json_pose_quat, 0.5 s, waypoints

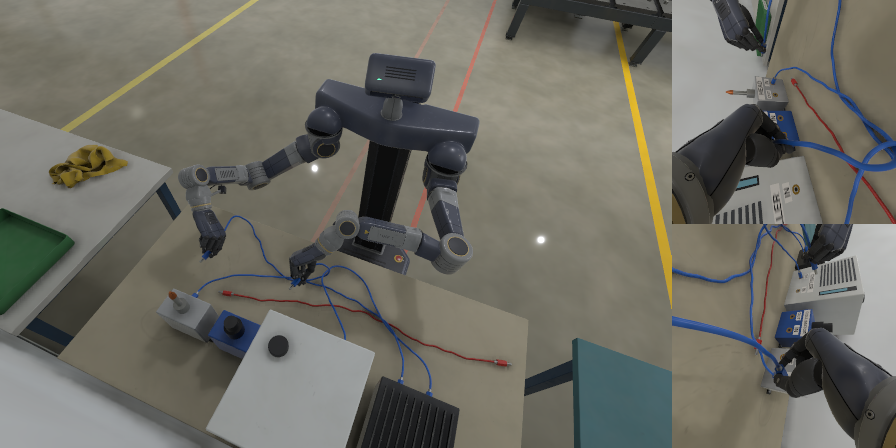R 575 -395 127, 58 -13 -81, 23 97 1, 3, tips 14 34 124, 16 60 125, 7 45 62, -10 43 56, -22 42 51. L 558 -81 130, 58 14 -80, -25 97 -1, 0, tips 9 -53 119, 19 -39 119, 7 -45 62, -10 -43 56, -22 -42 50. Base. Camera 945 148 1058, -55 -19 -81, -37 93 4
{"right": {"position": [0.575, -0.395, 0.127], "rotation": [0.310, 0.113, 0.944, -0.031], "gripper": 0.003, "thumb": [0.014, 0.034, 0.124], "index": [0.016, 0.060, 0.125], "middle": [0.007, 0.045, 0.062], "ring": [-0.010, 0.043, 0.056], "little": [-0.022, 0.042, 0.051]}, "left": {"position": [0.558, -0.081, 0.130], "rotation": [0.314, -0.120, 0.941, 0.035], "gripper": 0.000, "thumb": [0.009, -0.053, 0.119], "index": [0.019, -0.039, 0.119], "middle": [0.007, -0.045, 0.062], "ring": [-0.010, -0.043, 0.056], "little": [-0.022, -0.042, 0.050]}, "base": [0.000, 0.000, 0.000]}

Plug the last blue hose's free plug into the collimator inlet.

{"right": {"position": [0.636, -0.330, 0.112], "rotation": [0.396, 0.010, 0.918, -0.001], "gripper": 0.000, "thumb": [0.017, 0.050, 0.119], "index": [0.017, 0.048, 0.121], "ring": [-0.011, 0.043, 0.055], "little": [-0.021, 0.041, 0.053]}, "left": {"position": [0.612, -0.130, 0.114], "rotation": [0.400, -0.012, 0.917, 0.002], "thumb": [0.018, -0.066, 0.112], "index": [0.021, -0.028, 0.112], "ring": [-0.011, -0.043, 0.055], "little": [-0.021, -0.041, 0.051]}, "base": [0.000, 0.000, 0.001]}
